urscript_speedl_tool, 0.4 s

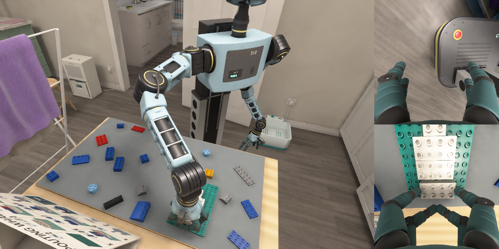R 14 632 304, 0 100 0, 93 0 -37, 56, tips 18 -34 130, 19 38 131, -19 6 124, -19 -5 124. L 475 1030 1036, -16 98 -7, -89 -17 -43, 112, tips 19 66 131, 19 -66 131, -19 -66 131, -19 66 131. Base. Camera 1499, 2 62 78, 100 -3 0

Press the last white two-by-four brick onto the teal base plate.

speedl(in_tool([0.008, -0.004, 0.008, 0.00, 0.00, -0.01]), a=5) # right
rq_move(161) # right
set_thumb([0.000, 0.000, 0.000]) # right
set_index([0.000, 0.000, 0.000]) # right
set_middle([0.000, 0.000, 0.000]) # right
set_ring([0.000, 0.000, 0.000]) # right
speedl(in_tool([0.000, 0.000, 0.000, 0.00, 0.00, 0.00]), a=5) # left
rq_move(0) # left
set_thumb([0.000, 0.000, 0.000]) # left
set_index([0.000, 0.000, 0.000]) # left
set_middle([0.000, 0.000, 0.000]) # left
set_ring([0.000, 0.000, 0.000]) # left
set_base([0.000, 0.000, 0.000])
